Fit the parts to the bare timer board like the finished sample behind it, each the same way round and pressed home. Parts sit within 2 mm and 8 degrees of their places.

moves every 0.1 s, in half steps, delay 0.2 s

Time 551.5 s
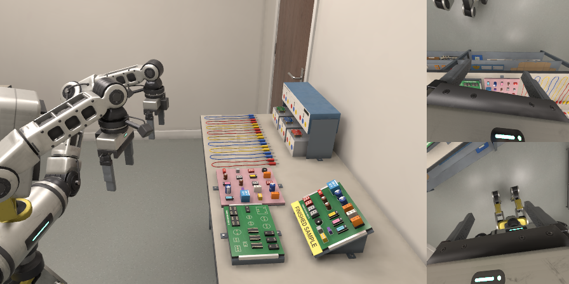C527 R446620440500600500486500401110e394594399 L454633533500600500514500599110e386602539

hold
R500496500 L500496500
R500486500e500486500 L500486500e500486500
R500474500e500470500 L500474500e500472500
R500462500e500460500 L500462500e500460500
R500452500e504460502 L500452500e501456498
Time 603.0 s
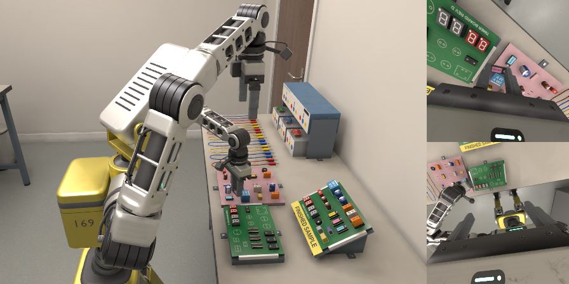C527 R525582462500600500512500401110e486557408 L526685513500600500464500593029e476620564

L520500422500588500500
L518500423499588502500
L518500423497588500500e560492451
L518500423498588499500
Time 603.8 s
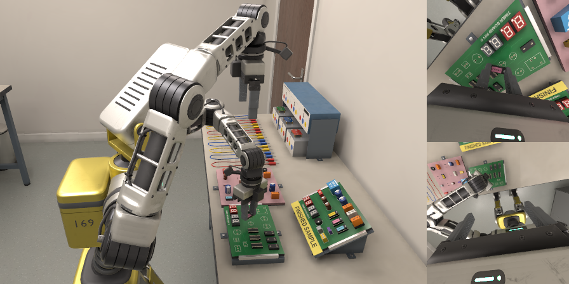C527 R525582462500600500512500401110e486556408 L534685480500600500580500560029e504619545

L511512457498550499500
L505518475498530499500
L502520491e506506490
L501516498500502500500e501500498
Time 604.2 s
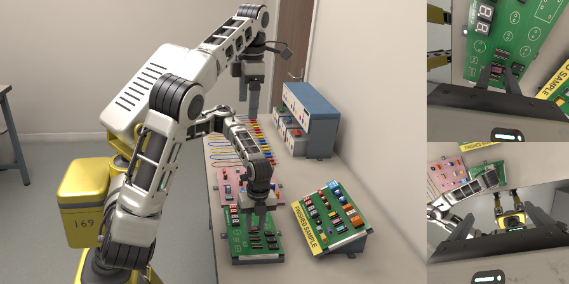C527 R525582461500600500512500401110e486556408 L537687467500600500599500513029e512621534

L500510500
hold
L500502500
hold
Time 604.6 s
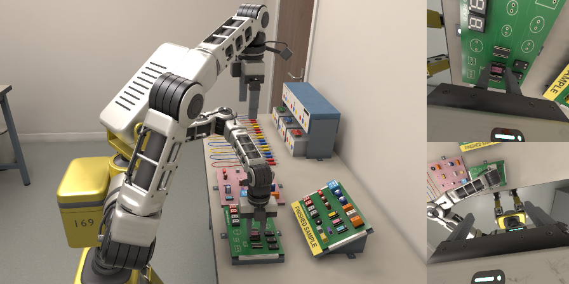C527 R525582462500600500512500401110e486556408 L537690466500600500600500507029e513622532

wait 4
L500502500
hold
L500502500
L500502500
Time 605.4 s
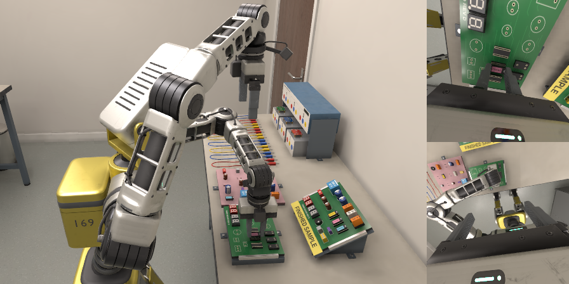C527 R525582462500600500512500401110e486556408 L537691466500600500600500507029e513622532

L500504500
hold
L500504500
L500504500
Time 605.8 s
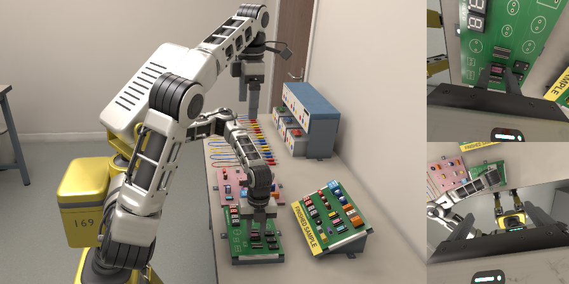C527 R525582462500600500512500401110e486556408 L537691466500600500600500507029e513622532

L500512500
L500518500
L500518500
hold
hold
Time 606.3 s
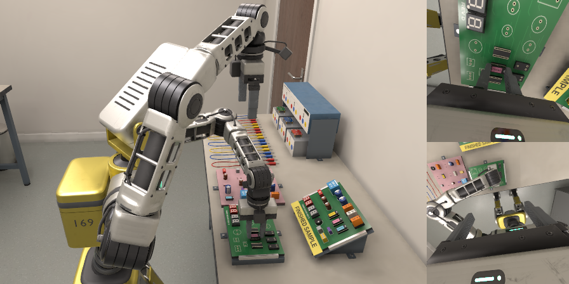C527 R524582462500600500512500401110e486556408 L537692466501600500600499507029e513623532

hold
L500524500
L500534500
L500534500
L500536500
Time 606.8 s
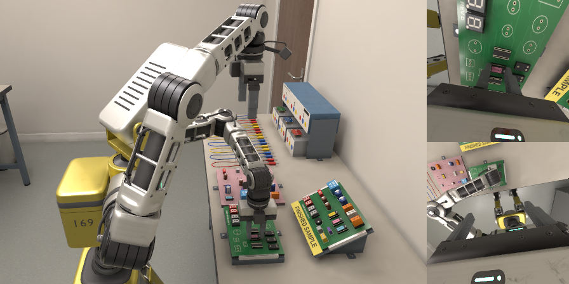C527 R524582462500600500512500401110e486556408 L537693466500600500600500507029e513623532

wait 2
L500524500
L500514500
L500506500
L500500500
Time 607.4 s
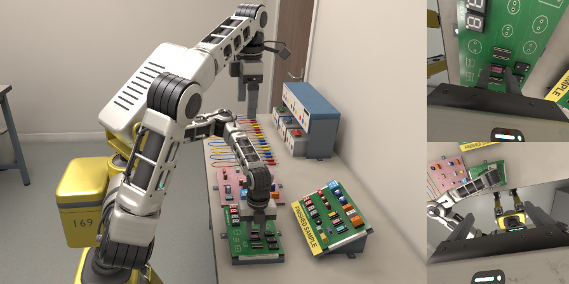C527 R524582462500600500512500401110e486556408 L537693466501600500600499507029e513623532

L500498500
hold
hold
L500498500500500500510
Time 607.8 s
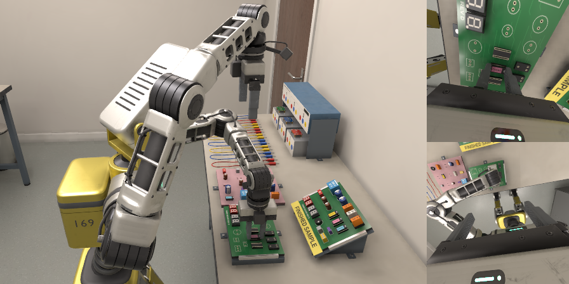C527 R525582461500600500512500401110e486556408 L537693466501600500600499507029e513623532

L500498500500500500506
hold
hold
L500494503
L501478508
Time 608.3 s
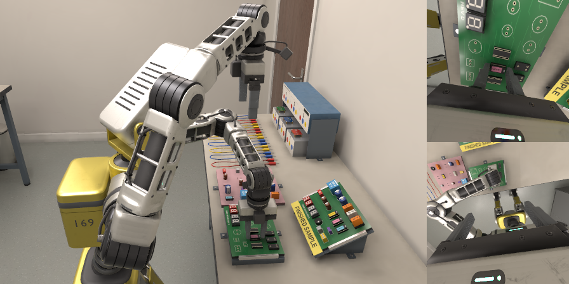C527 R525582462500600500512500401110e486556408 L537692466501600500600499507035e513623532

L501470527
L504474556
L508484586e455488562
L509494606e442490571
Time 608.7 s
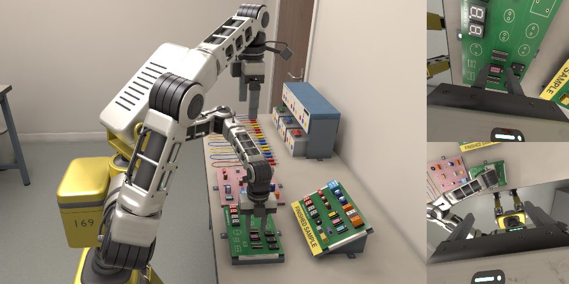C527 R525582461500600500512500401110e486556408 L537688470501600500600499507035e512621535

L510500617e433498572
L509502621e433502563
L511500623502500501503e431498556
L511500620
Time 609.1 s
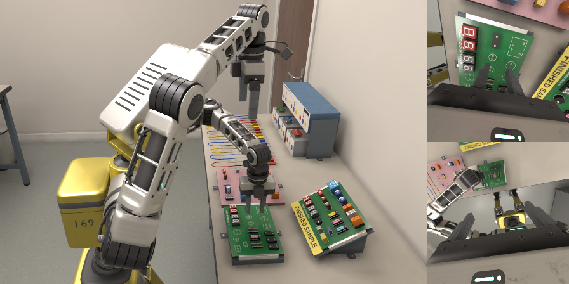C527 R525582462500600500512500401110e486556408 L540686493501600500600499507035e500620549

L512500618
L511500620
L511502620
L511500620e460496519
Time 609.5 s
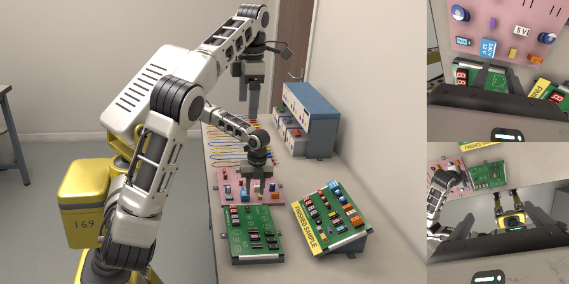C527 R525582462500600500512500401110e486557408 L542686519500600500600500507038e486620560

L511500620
L512502618
L509510603
L507518577
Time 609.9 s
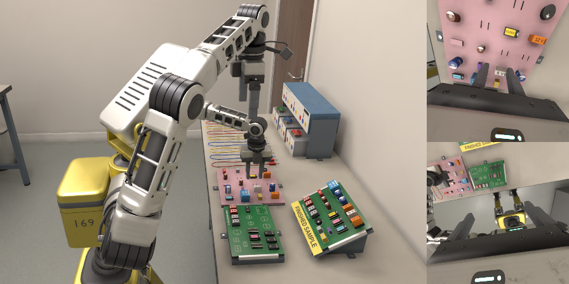C527 R525582462500600500512500401110e486556408 L544686545500600500600500507038e476620564

L505524549
L503524524
L502520507
L500514500
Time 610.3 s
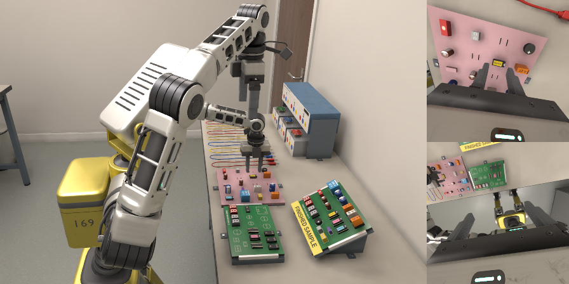C527 R525582462500600500512500401110e486556408 L546690560500600500600500507038e475622565

hold
L498502499
L500502500
hold
hold
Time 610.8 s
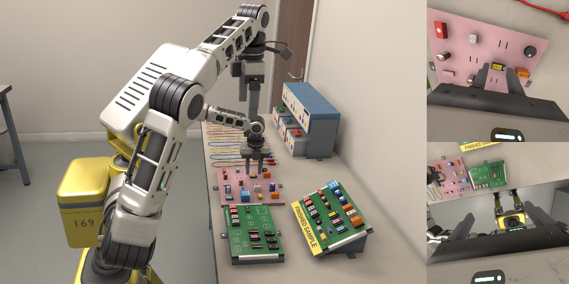C527 R525582462500600500512500401110e486556408 L546693560500600500600500507038e475623565

hold
L500506500
L500514500
L500516500
L500514500
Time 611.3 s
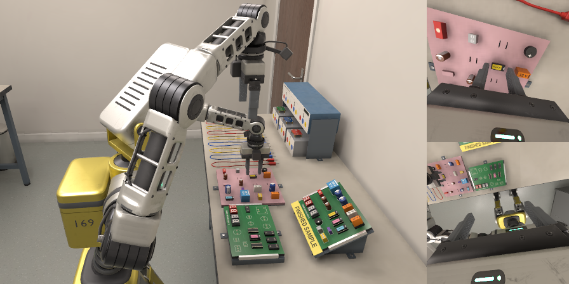C527 R525582462500600500512500401110e486556408 L546693560500600500600500507038e475624565

L500508500
L500504500500500500461
hold
hold
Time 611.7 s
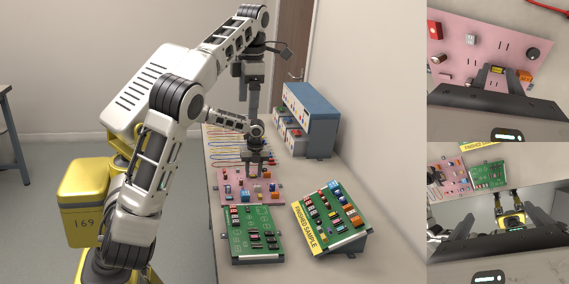C527 R525582462500600500512500401110e486556408 L546696560500600500600500507038e476624565

hold
L500498500
L500486500
L500472494
L498458480
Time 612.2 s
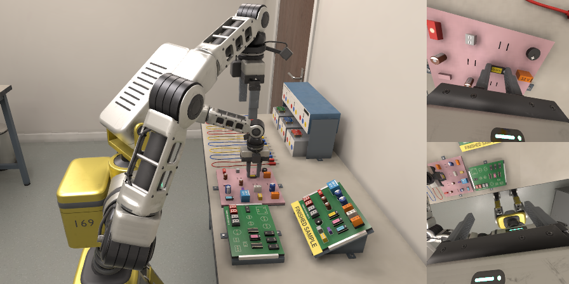C527 R525582462500600500512500401110e486556408 L546696560500600500600500507029e476624565

L496454462
L492462433e498480499
L490476407
L490490389
